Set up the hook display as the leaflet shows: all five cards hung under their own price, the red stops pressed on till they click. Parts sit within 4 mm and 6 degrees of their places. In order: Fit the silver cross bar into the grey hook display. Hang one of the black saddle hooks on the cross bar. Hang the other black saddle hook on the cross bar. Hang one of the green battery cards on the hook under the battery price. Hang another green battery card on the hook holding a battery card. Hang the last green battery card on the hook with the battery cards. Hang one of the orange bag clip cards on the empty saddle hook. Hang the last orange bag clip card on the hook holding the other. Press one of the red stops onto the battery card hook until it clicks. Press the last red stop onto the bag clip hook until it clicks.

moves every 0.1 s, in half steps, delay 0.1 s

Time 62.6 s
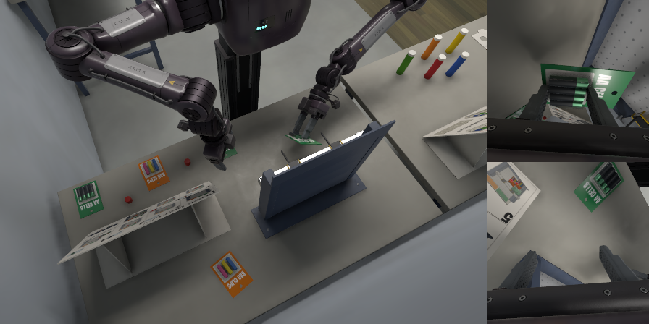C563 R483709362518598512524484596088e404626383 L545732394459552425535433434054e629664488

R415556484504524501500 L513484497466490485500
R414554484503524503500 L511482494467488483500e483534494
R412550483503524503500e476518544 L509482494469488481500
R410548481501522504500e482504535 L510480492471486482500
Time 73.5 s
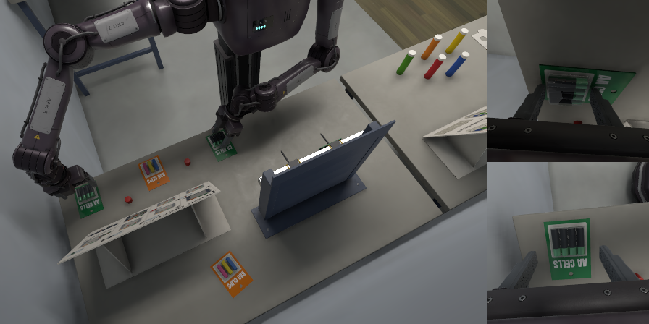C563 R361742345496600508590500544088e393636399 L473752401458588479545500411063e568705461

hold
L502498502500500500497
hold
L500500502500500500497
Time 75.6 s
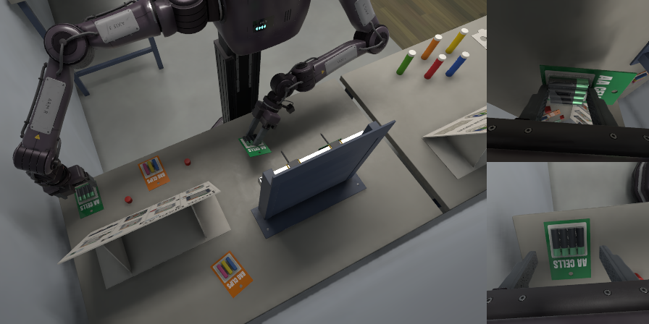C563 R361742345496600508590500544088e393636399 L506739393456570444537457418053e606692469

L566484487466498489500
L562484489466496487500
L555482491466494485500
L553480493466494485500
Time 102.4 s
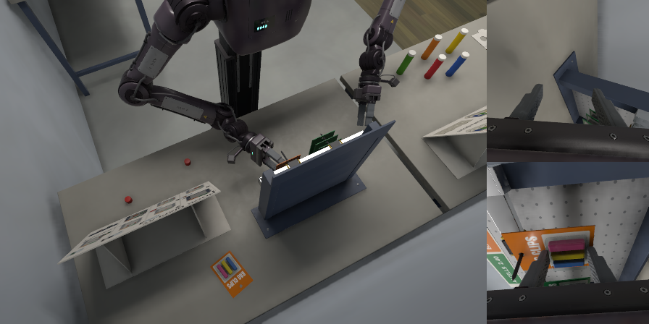C563 R530719354573495431503600495053e414688410 L601727402493555417497417445069e630639512

hold
R498500502498500500517
hold
hold
hold
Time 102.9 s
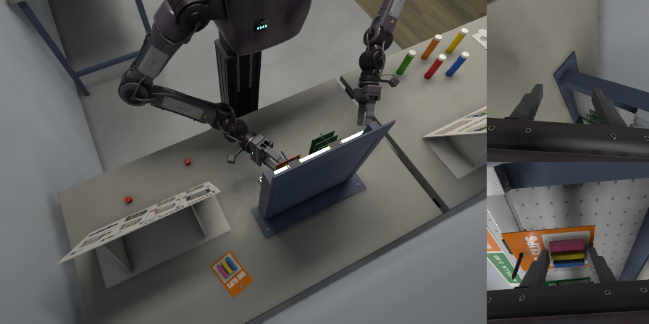C563 R530719354573494431503600495053e414688410 L601727402493555417497417445069e630639512

hold
hold
hold
hold
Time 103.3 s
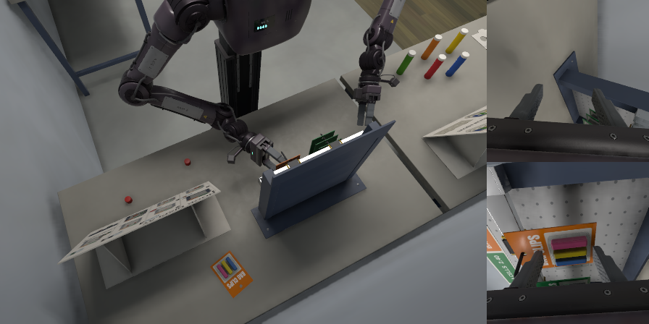C563 R530719355573494431503600494070e414688410 L601727402493555417497417445069e630639512

hold
R485498521502500500512
R469494538504500501500
R448488522513504505500
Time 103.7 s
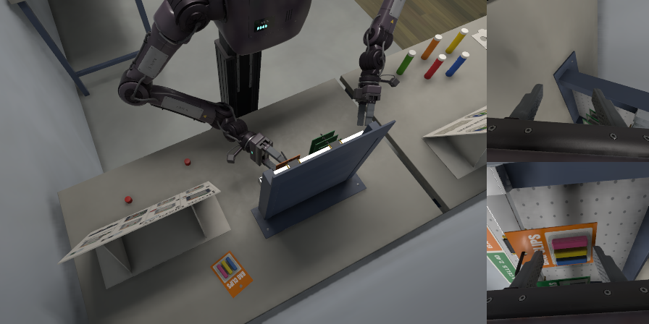C563 R529719356573495431503600495070e413687411 L601727402493555417497417445069e630639512

R430478491522510511500
R422464471526514514500
R424454463525516516500
R435446462521516517500
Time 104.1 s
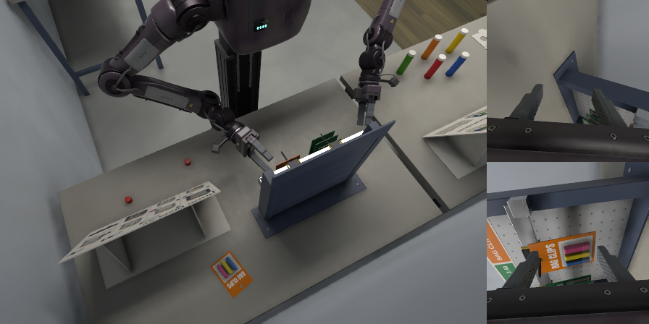C563 R515714356568510427496599510082e402674408 L601727402493555417497417445069e630639512

R447440460517518516500
R456440458511518517500
R464440458509516516500
R473440453507512516500
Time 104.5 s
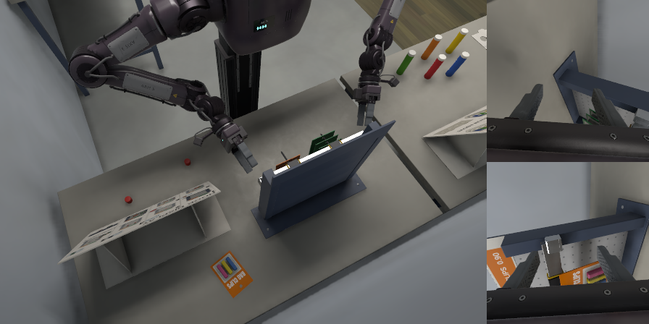C563 R502700346554530421484595525082e395647397 L601727402493555417497417445069e630639512

R480440449505512515500
R488448448503510515500
R495454448503506515500
R497464446505504513500
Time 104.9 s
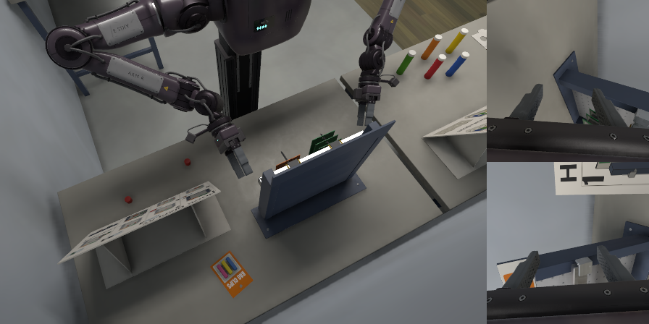C563 R499688334544539419475592530082e397625392 L601727402493555417497417445069e630639512

R499474447507504514500
R501482449509502514500
R501492447511502515500
R502502443515500515500e532648474
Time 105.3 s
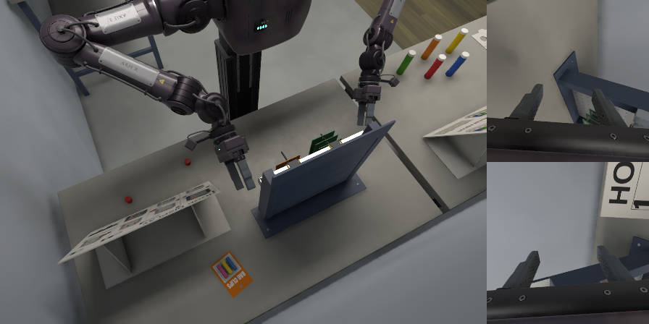C563 R499682323538545420468588535082e396630393 L601727402493555417497417445069e630639512

R505510446519498516500
R508518451521496519500
R505528456523496519500
R502530462523498519500e568534447
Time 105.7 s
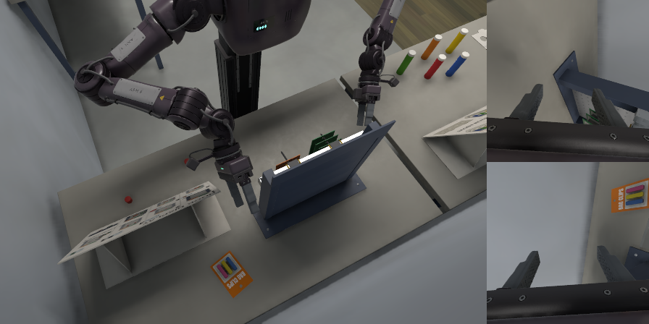C563 R501685309532562428456577547082e410660382 L601727402493555417497417445069e630639512

R499532467523498517500e564512450
R496534472523500517500e557500455
R491536476523500517500e552488458
R490536478523500519500e550480459
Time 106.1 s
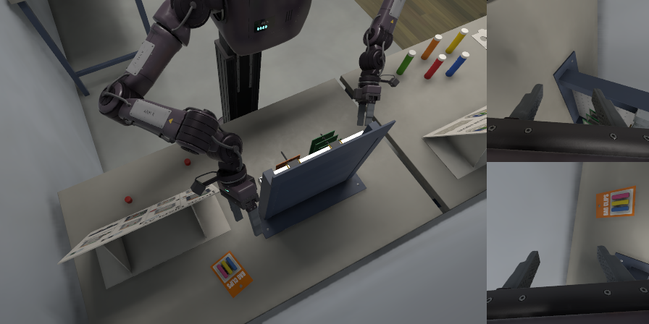C563 R501692301524577441446561559082e422661372 L601727402493555417497417445069e630639512

R490538481523502519500e547476463
R489540485523502517500e540464466
R484546486523502519500e538452465
R480550488522504521500e544444464
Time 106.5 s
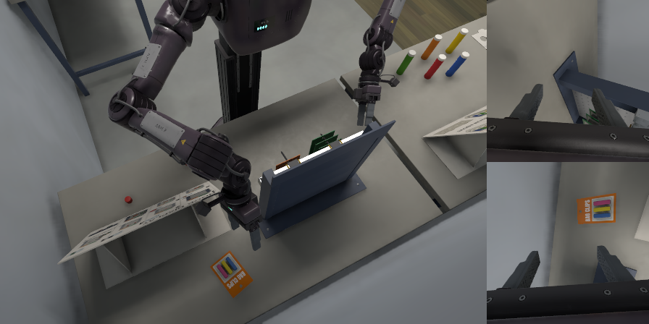C563 R499700297513588454440544567082e429656366 L601727402493555417497417445069e630639512

R478558487524504523500e556452467
R474566486523504525500e570464470
R472576488521504527500e581480474
R470586487518504528500e590490480
